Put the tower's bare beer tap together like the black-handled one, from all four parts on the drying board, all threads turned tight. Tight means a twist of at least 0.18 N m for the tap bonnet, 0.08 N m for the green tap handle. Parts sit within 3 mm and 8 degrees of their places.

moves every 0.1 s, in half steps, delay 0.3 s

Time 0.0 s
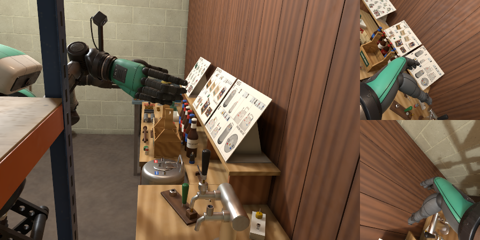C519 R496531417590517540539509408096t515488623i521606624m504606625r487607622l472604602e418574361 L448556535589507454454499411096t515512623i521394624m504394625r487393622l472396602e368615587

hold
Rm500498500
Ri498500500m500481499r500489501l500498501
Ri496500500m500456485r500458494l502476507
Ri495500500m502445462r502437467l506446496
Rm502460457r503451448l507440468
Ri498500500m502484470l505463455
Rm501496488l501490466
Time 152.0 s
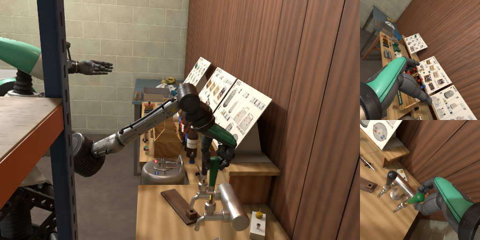C519 R528588427500600500593501536019t515529624i524564626m506562626r490544556l478542551e438586424 L411556614599507492492499400096t515512623i521394624m504394625r487393622l472396602e318615632

Rt501509498
R501502501
R504510502
R508518503
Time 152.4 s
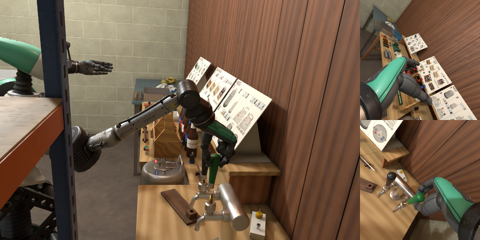C519 R528587427500600500593500536019t515529624i524564625m506562625r490544556l478542551e437583423 L411556614599507492492499400096t515512623i521394624m504394625r487393622l472396602e318615632

R507522502
R504518502
hold
R499500501
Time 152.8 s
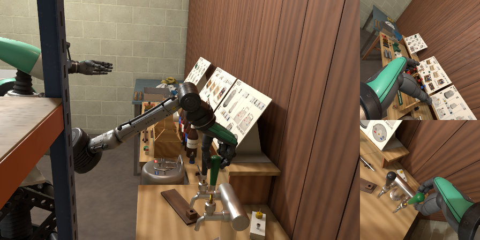C519 R529589427500600500593500536019t515529624i524564626m506562625r490544556l478542551e438585423 L411556614599507492492499400096t515512623i521394624m504394625r487393622l472396602e318615632

R497498500
hold
hold
hold
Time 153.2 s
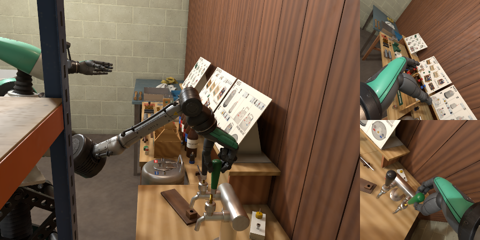C519 R530591427500600500593500536019t515529624i524564626m506562625r490544556l478542551e440589425 L411556614599507492492499400096t515512623i521394624m504394625r487393622l472396602e318615632

R499500501
R497502500
hold
R500504500
R500504500t502510498m500498500
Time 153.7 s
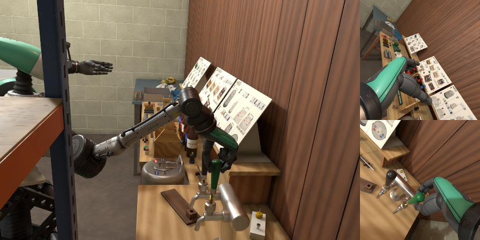C519 R530591427500600500593500536019t515529624i524564626m506562625r490544556l478542551e440590425 L411556614599507492492499400096t515512623i521394624m504394625r487393622l472396602e318615632

R500504500
R500506500
R500500500t502511497i498491497m500497499
Rt502512497i498490497
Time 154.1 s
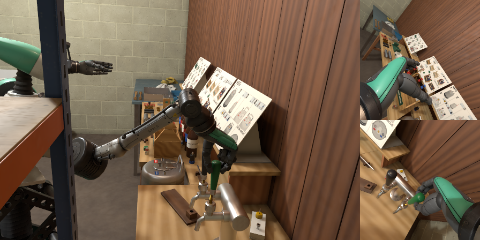C519 R530592427500600500593500536019t515529624i524564626m506562625r490544556l478542551e441592426 L411556614599507492492499400096t515512623i521394624m504394625r487393622l472396602e318615632

hold
hold
hold
hold
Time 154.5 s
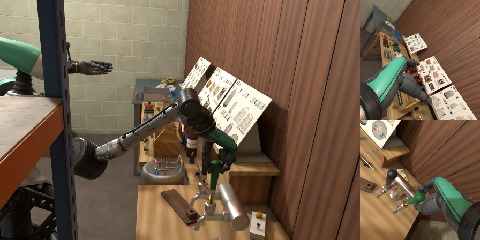C519 R530592427500600500593500536019t515529624i524564625m506562626r490544556l478542551e441592426 L411556614599507492492499400096t515512623i521394624m504394625r487393622l472396602e318615632

R501490499t502509498i499492498m500499500
R500480497
R497472494t502510497m500498499
R497474497t502512497i498491497m500497498
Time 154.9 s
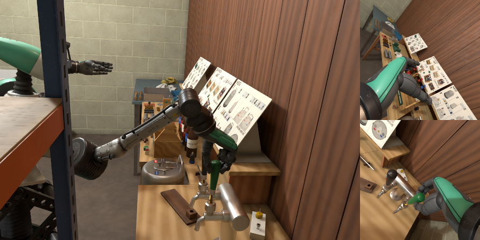C519 R530592427500600500593500536019t515529624i524564625m506562626r490544556l478542551e441592426 L411556614599507492492499400096t515512623i521394624m504394625r487393622l472396602e318615632

R500482500t502513497i498490497
Ri498489497m500497499
Rt502514496
R500500500501500499500t501509498i499492498m500499500
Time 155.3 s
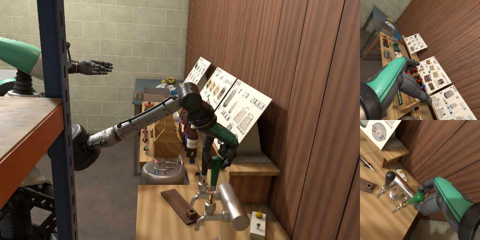C519 R530589427499600500593501536019t516529624i524564626m506562626r490544556l478542551e436581423 L411556614599507492492499400096t515512623i521394624m504394625r487393622l472396602e318615632

hold
hold
R496508496e513532505
R494518497e524554511
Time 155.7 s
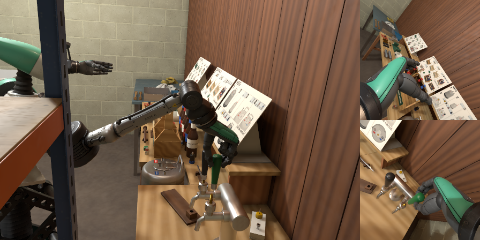C519 R530587427500600500593500536019t516529624i524564626m506562626r490544556l478542551e436580423 L411556614599507492492499400096t515512623i521394624m504394625r487393622l472396602e318615632

R497520500e523554517
R499518501t502512497i498491497m500497499
R497508500t502513496i498490496
Ri498490497
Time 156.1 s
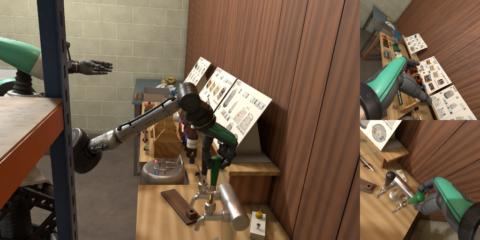C519 R529589426500600501593499536019t515529624i524564626m506562626r490544556l478542551e438586424 L411556614599507492492499400096t515512623i521394624m504394625r487393622l472396602e318615632

hold
hold
Rt501510497i498491497m500498499
R500500500t501509498
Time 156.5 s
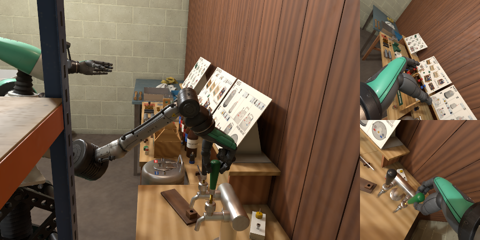C519 R529591426500600500593499536018t515529624i524564625m506562626r490544556l478542551e441592426 L411556614599507492492499400096t515512623i521394624m504394625r487393622l472396602e318615632

R499500501
R499502501i499492498
R499504501m500499500
R500506500
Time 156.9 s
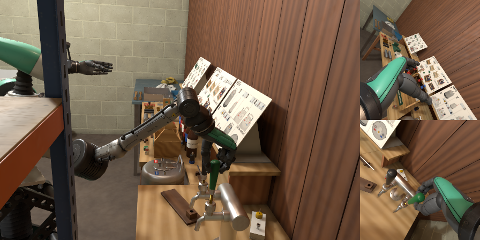C519 R529591426500600500593500536019t515529624i524564625m506562625r490544556l478542551e441592426 L411556614599507492492499400096t515512623i521394624m504394625r487393622l472396602e318615632

hold
R500504500
R500504500
R499504501
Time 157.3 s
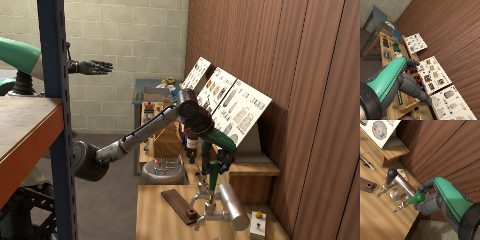C519 R529592426500600500593499536019t515529624i524564626m506562626r490544556l478542551e441594426 L411556614599507492492499400096t515512623i521394624m504394625r487393622l472396602e318615632

R499504501
R500504500
R500504500
R499504499
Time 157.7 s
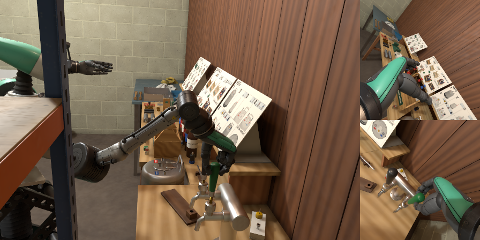C519 R529593426500600500593499536019t515529624i524564626m506562626r490544556l478542551e442595427 L411556614599507492492499400096t515512623i521394624m504394625r487393622l472396602e318615632

R500504500
R500506500
R500508500
R500500500t502512497i498490497m500497499
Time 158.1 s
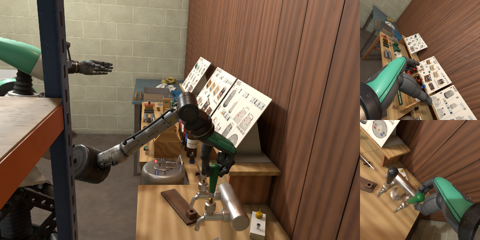C519 R529594426501600500593499536019t515529624i524564626m506562626r490544556l478542551e442597427 L411556614599507492492499400096t515512623i521394624m504394625r487393622l472396602e318615632

Rt502513497
hold
hold
hold
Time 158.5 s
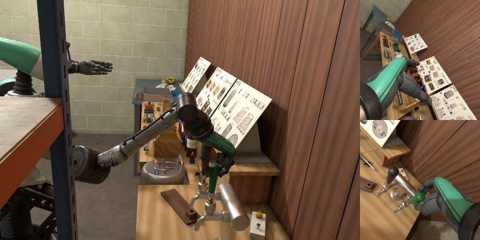C519 R529594427501600500593499536019t515529624i524564626m506562626r490544556l478542551e442597427 L411556615599507492492499400096t515512623i521394624m504394625r487393622l472396602e318615632

hold
R500500500499504501500t502510497i499491497
R500500500499514501500t502509498i499492498m500498499
R500502500499546501500
R500502500500582500500
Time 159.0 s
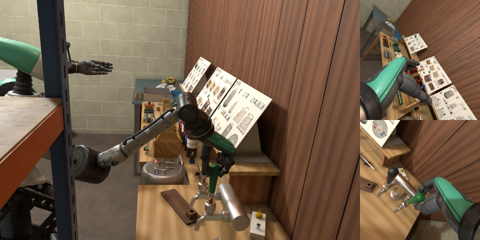C519 R529594426500600500594500535019t515529624i524564626m506562626r490544556l478542551e442597427 L411556614599507492492499400096t515512623i521394624m504394625r487393622l472396602e318615632

R500500500499602501500t502511497
R500500500497604500500t502512497i498491497
R500500500497590500500t502514496m500497499
R500498500497574500500i498490497e489448483
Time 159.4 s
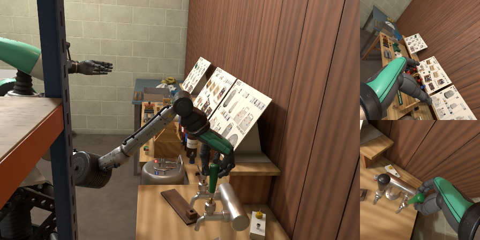C519 R529594426500600501600500495019t515529624i524564626m506562625r490544556l478542551e442602429 L411556614599507492492499400096t515512623i521394624m504394625r487393622l472396602e318615632

R500498497500568500500
R498500491500568500500t503514496
R494498487500570500500e474354505
R500496500500572500500t503511497i499492498e502372544
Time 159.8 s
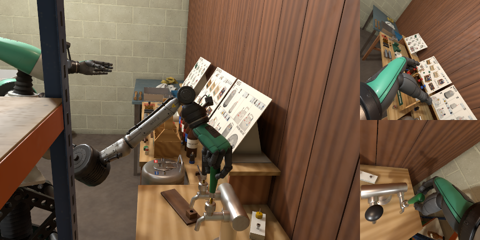C519 R529595427500600499578500438019t514529624i523564625m506562625r490544556l478542551e442597427 L411556614599507492492499400096t515512623i521394624m504394625r487393622l472396602e318615632

R504496504500554497500t501505499i500496499m500499499
R503496503500526497500t499500500i499500500m500501500
R500494500500506500500t500499500i499501500
R499492499501494501500t500498500i499502500m500502500
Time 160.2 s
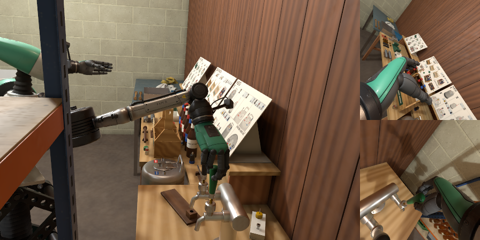C519 R529595426499600500540500408019t515529624i524564626m506562626r490544556l478542551e438569428 L411556614599507492492499400096t515512623i521394624m504394625r487393622l472396602e318615632

R499496499501464501500t500498500i500502500m500502500e490536471
R499500501501430501500t500497500i500503500m500504500e492608450
R501502507501410499500
R504502507501406499500m500504500r500498504l500498503e524662505
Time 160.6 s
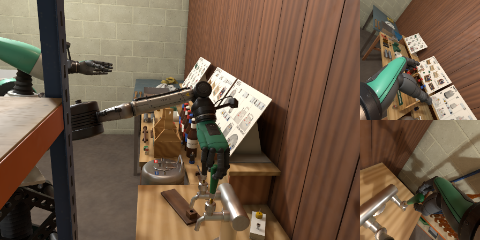C519 R529594426499600500538500408023t514527624i523567626m506564626r490544556l478542551e439566431 L411556614599507492492499400096t515512623i521394624m504394625r487393622l472396602e318615632

R504502510501400499500t501500500r500499503l501497505e519608518
R500504500500398500500r500498506l501498506e505560512
R499500499500396500500r500499503
R499500499501394499500l500500504
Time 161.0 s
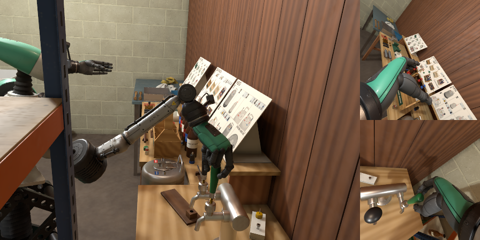C519 R529594427500600501585501448029t514524624i523569626m506569626r490542558l478541552e440593425 L411556614599507492492499400096t515512623i521394624m504394625r487393622l472396602e318615632

R499498499501410499500t500505500i501494500m500495500r500499505
R499498499501446499500i501493500m500494500
R499498499501480499500t500505500m500494500
R500500500500498500500t500502499i500497499m500499499
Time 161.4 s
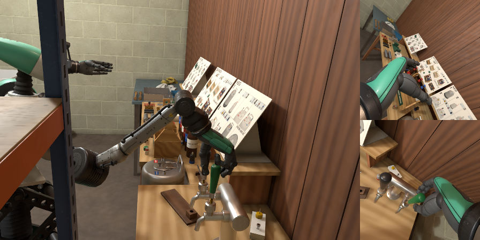C519 R529594427500600500598500520029t515525624i523569626m506569626r490541562l478539558e441598427 L411556614599507492492499400096t515512623i521394624m504394625r487393622l472396602e319615632

R501500501500520500500t501508498i499496498m500498498r500500498l501500499
R500500500499560501500t501513496i499494497m500495497r500500497l501500497
R500500500499592501500t501514496i499493498m500494498
R499498501497604500500t502514496r500500497l500500497
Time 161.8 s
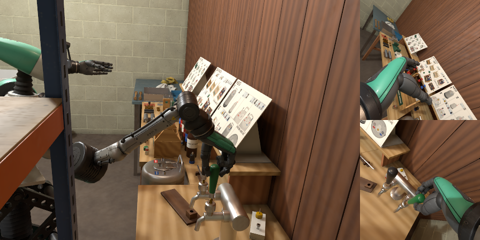C519 R529594426500600500594500533021t515527624i524564626m506565625r490540566l478539559e440594426 L411556615599507492492499400096t515512623i521394624m504394625r487393622l472396602e319615632

R499498501497606500500r500500497
R499496501497606500500i498493498r500500497l500500498
R499496496497604500500r500500497l501501498e480368481
R496496490497602500500e479328503
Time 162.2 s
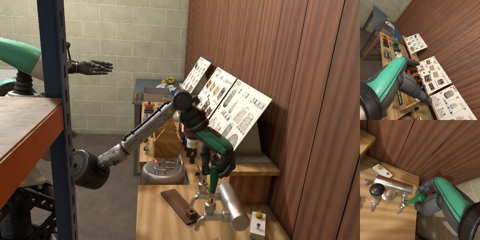C519 R529594427500600501596501471019t514530624i524563625m506565625r491540562l479540556e441600427 L411556614599507492492499400096t515512623i521394624m504394625r487393622l472396602e319615632

R495494494499590499500t502509498i499495499m500495499l500500499e495342539
R499494499500560497500t500503500i500498500m500499500r500500501l500499501e508410544
R501494501501526499500t499499500i500501500m500501500
R500496500501504499500t500499500m500501500l500500501
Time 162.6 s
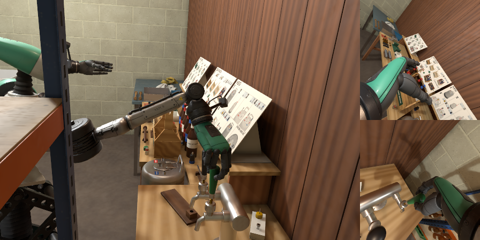C519 R529594426499600499551500414019t515529624i524564625m506565625r491540559l479540553e438577425 L411556614599507492492499400096t515512623i521394624m504394625r487393622l472396602e319615632

R499498499500486500500t500498499i500502499m500502499
R500500500501450501500i500503499m500503499e490574460
R501502504501416501500t500498500i500503500e503644456
R503504506503398500500t500499500r500500501l500500501
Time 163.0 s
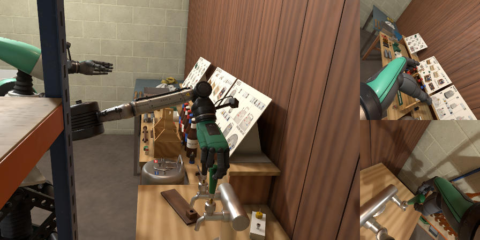C519 R529594427500600500535500406023t514527624i524565626m506566626r491540560l479540554e439566431 L411556614599507492492499400096t515512623i521394624m504394625r487393622l472396602e318615632

R501504504501394499500i500502500r500500502l500500502
R501502504501394499500t501499500l501499503
R499502501500396500500r500500502
R497500500500396500500r499500502l500500502
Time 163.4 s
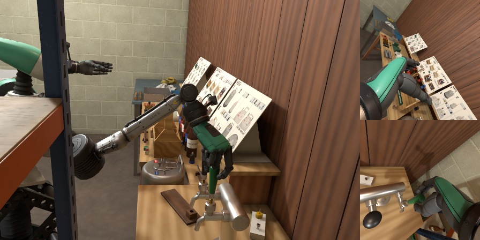C519 R529594426500600501582501442028t514525624i524568625m506569625r491540561l479540555e439589424 L411556614599507492492499400096t515512623i521394624m504394625r487393622l472396602e319615632

R499498499501402499500t500501500i500498500m500498500r499500503l500500502
R500498497501434499500t500503500i500496500m500496500l500500502
R500498497501470499500m500496500
R500500500501494499500t500503500i500496500m500496500
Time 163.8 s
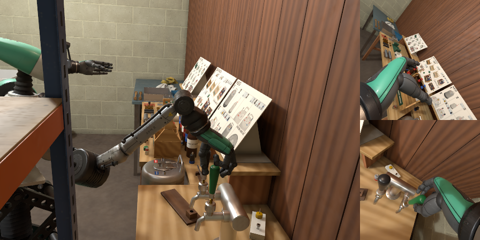C519 R529594427499600500599501514029t515525624i524569625m506569625r490540564l479539558e441600427 L411556615599507492492499400096t515512623i521394624m504394625r487393622l472396602e319615632

R499500501500512500500t500498500i500496500m500501500
R499500501499548501500t500503500i499500500m500499500
R500500500499584501500t501509498i499498499m500496498r500501498l500500498
R500500500497602500500t501515497i499496499m500492498r500500497l501500497
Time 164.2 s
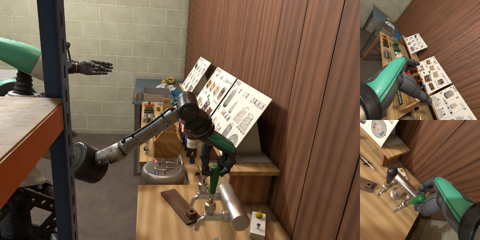C519 R529594426500600500594500534023t515527624i524564625m506565625r490540566l479539560e441595426 L411556614599507492492499400096t515512623i521394624m504394625r487393622l472396602e319615632

R500498500497606500500t501512497i499495499e493488493
R501496501497606500500i499494498m499492497r500500497l501501497
R499496499497604500500t501512497i499494498m499491497r500500497
R496498493499602499500l500500498
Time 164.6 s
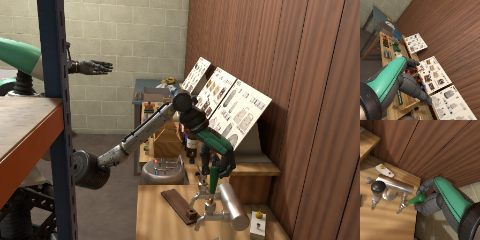C519 R529594426499600500599501485020t515529624i523563625m507566625r490540564l479539558e441601427 L411556614599507492492499400096t515512623i521394624m504394625r487393622l472396602e319615632

R495496488499598499500t501510498i500496499m500493498r500500498l500500498e491336532
R499494499499570499500t500504499i500498500m500497499r500501500l500500499e508390550
R501494501499534499500t499500500i500501500m500501500r500500501l500500501
R501496499501512499500t500499500m500502500
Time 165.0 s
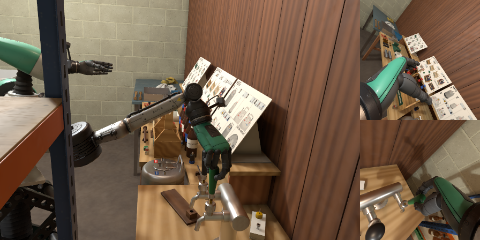C519 R529594426500600500555500417019t515529624i523562625m506565625r490540560l479540555e438580424 L411556614599507492492499400096t515512623i521394624m504394625r487393622l472396602e318615632

Rt500499500i500502500m500502500
Rt500499500i500503500m500502500
R499498501
hold
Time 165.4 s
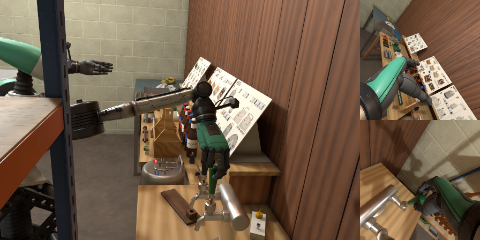C519 R529594426500600500533500406023t515527624i524564625m506566626r490540561l478540555e439566431 L411556614599507492492499400096t515512623i521394624m504394625r487393622l472396602e318615632

hold
hold
R499500501500496500500
R499500501500486500500
R500502500501454501500t500499500m500501499r500500502l501500501e492566461
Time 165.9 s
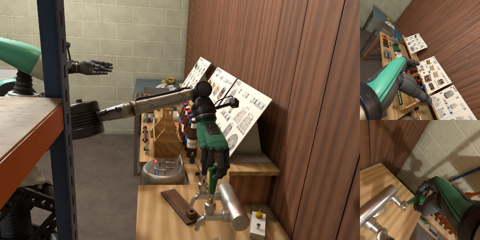C519 R529594427500600500533500406026t515526624i524566625m506568626r490540561l478540555e439566431 L411556615599507492492499400096t515512623i521394624m504394625r487393622l472396602e318615632

R501502504501420501500i500501500l500500502e498636453
R503502506503400500500i500502501r500501503l501499502e516672482 Le500500500
R503502506501394499500t500499500r500500502l500500502
R501504501500394500500r500500502l500500502
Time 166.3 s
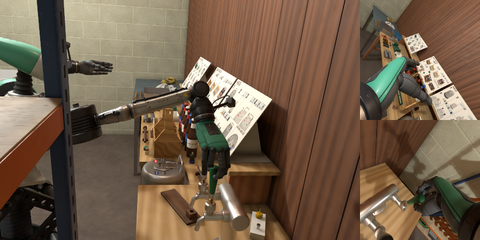C519 R529594427500600500547500412026t515526624i524567625m506568626r490540561l479540556e438571427 L411556615599507492492499400096t515512623i521394624m504394625r487393622l472396602e318615632

R500502500500396500500r500500502
R497500500500396500500
R499500499501400499500t501502500i500496499m500498500
R500498497503430497500t501505500i500494499m500496500
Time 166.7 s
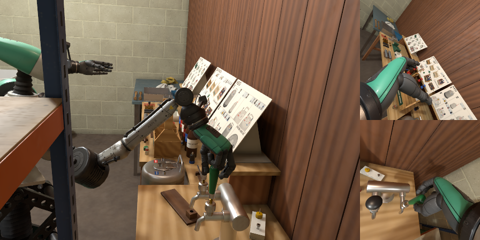C519 R529594427500600501594501466028t514525624i524569626m506569625r490540565l479539558e441599427 L411556614599507492492499400096t515512623i521394624m504394625r487393622l472396602e318615632

R500498497501466499500i500494500m500496500
R500498500500492500500t500504500m500496500
R499498501500510500500i500501500m500499500
R499500501500544500500t500508498i499499499m500497499r500500498l501500499
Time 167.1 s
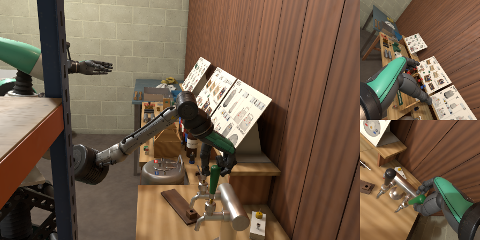C519 R529594427500600500595500531024t515527624i524565625m506567625r490540566l478539559e441596426 L411556614599507492492499400096t515512623i521394624m504394625r487393622l472396602e318615632

R500500500499580501500t501513496i499496498m500494497r500500497l501500497
R499500499497602500500m500493497
R500498500497608500500t501513496i500494498m499491497r500500497l501500497e495492494
R499498501497606500500r500500497
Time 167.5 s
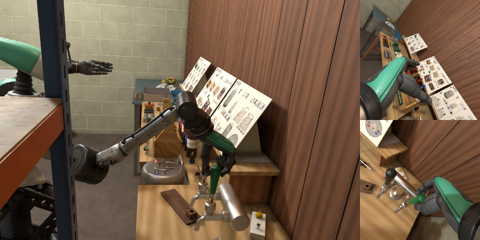C519 R529594427500600500596500530021t515529625i524563625m506566626r490540566l478539559e441598427 L411556614599507492492499400096t515512623i521394624m504394625r487393622l472396602e318615632

R499496499497604500500i499495499r500500497l500500498
R496496493497602500500m500491497r500500497l500500498e476342489
R494496487500598500500t501512497e485328525
R499494499499574499500t500506499i500498500m500496499r500500499e505376550
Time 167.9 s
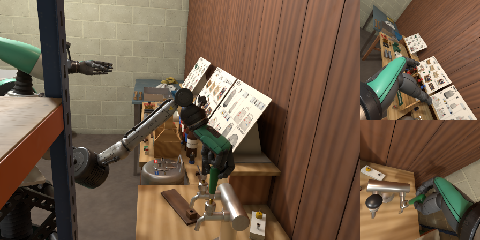C519 R529594427500600500587500451018t515531624i524561624m506566625r490540561l479539555e441597426 L411556614599507492492499400096t515512623i521394624m504394625r487393622l472396602e318615632

R500494500500540497500t499500500i501500500m500501500r500500502l500500501
R500494500t499500500i500501500m500501500r500500502
R499496499500498500500t499499499i500502499m500502499
R499498499501468501500t500499499i500503499m500502499e491538473
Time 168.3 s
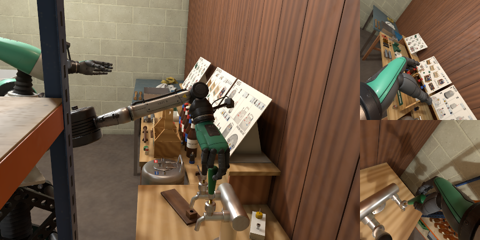C519 R529594426499600500544500410018t516530624i523561625m506566625r491540559l479539553e438568429 L411556615599507492492499400096t515512623i521394624m504394625r487393622l472396602e318615632

R500502503501430501500t500498500i500503500m500503500e492610450
R503504506501406501500t500498500m500501500
R504504507501396499500t500499500e522664504
R504502507501394499500t500499500i500502500r500500502l500500502e520616522
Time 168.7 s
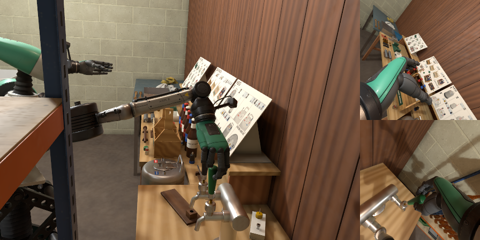C519 R529594427500600500537500407022t515528624i524563624m506568625r491540561l479539554e438569428 L411556614599507492492499400096t515512623i521394624m504394625r487393622l472396602e319615632

R499506499500394500500t500499500l500500503
R497498500500394500500i500502500r500500502
R497502500500394500500r500500502l500500502
R500498497501416499500t500504500i500497500m500496500r499501503l500500503
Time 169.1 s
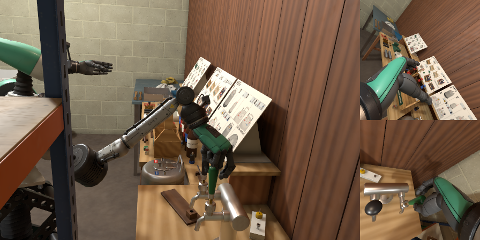C519 R529594427500600501591501459026t515526624i524566625m506569625r491540561l479539555e441598426 L411556614599508492492499400096t515512623i521394624m504394625r487393622l472396602e319615632

R500498497501454499500
Rm500496500
R499500501501502499500t500498500i500497501m501500500
R500500500500528500500t500501500i500501501m500499500
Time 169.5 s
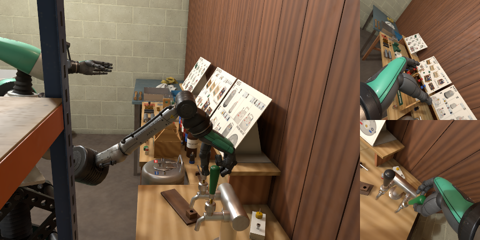C519 R529594427499600500596501529026t515526624i524567625m506568625r490540564l478539558e441596426 L411556614599507492492499400096t515512623i521394624m504394625r487393622l472396602e318615632

R500500500499566501500t500507499i499499500m500497499r500500499l501500498
R500500500499594501500t501513497i499497498m499494498r500500497
R499500501497606500500t501513496i499495498m500493497l501500497
R499498501497606500500t501513497i500495499m500491497r500500497
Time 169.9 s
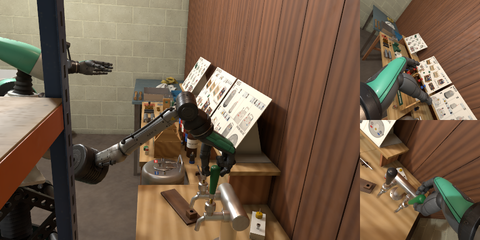C519 R529594427500600500595500532023t515527624i524564625m507567625r490541566l478539560e441597426 L411556615599507492492499400096t515512623i521394624m504394625r487393622l472396602e318615632

R500496500497602500500r500500497l501500497
R499496496499598499500m499490497e477364478
R495498488500596500500i499497499r500500497l500500498
R496496493500586500500t500509497i499498499m500493497e497348541
